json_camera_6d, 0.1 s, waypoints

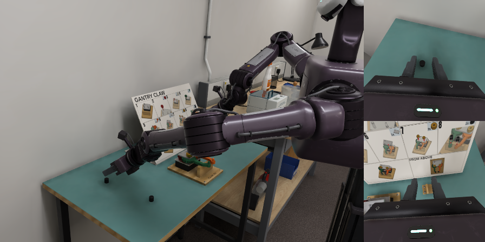R 106 4 1333, -58 49 64, 63 -23 74, 31. L -260 178 1056, -75 41 52, 44 -28 85, 36. Base. Camera 604, 6 -94 -35
{"right": {"position": [0.106, 0.004, 1.333], "rotation": [-0.513, -0.840, 0.177, 0.628, -0.227, 0.744], "gripper": 0.031}, "left": {"position": [-0.260, 0.178, 1.056], "rotation": [-0.499, -0.866, -0.032, 0.438, -0.285, 0.853], "gripper": 0.036}, "base": [0.000, 0.000, 0.000]}

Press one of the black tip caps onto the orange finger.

{"right": {"position": [0.108, -0.002, 1.345], "rotation": [-0.560, -0.826, -0.063, 0.345, -0.302, 0.889], "gripper": 0.032}, "left": {"position": [-0.260, 0.178, 1.056], "rotation": [-0.496, -0.868, -0.031, 0.442, -0.283, 0.851], "gripper": 0.036}, "base": [0.000, 0.000, 0.001]}
